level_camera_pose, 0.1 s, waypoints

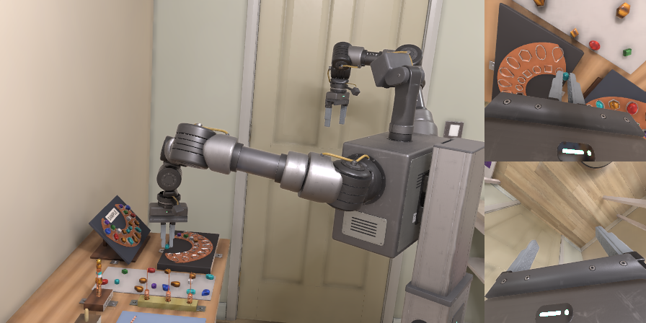R 388 285 1952, 0 100 0, -62 0 -78, 110. L -185 605 1403, 0 100 0, -98 0 -21, 11. Base. Camera 670, 2 23 97, 100 -7 0
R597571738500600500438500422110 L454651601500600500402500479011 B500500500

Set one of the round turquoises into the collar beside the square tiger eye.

L464651613500600500403500477000
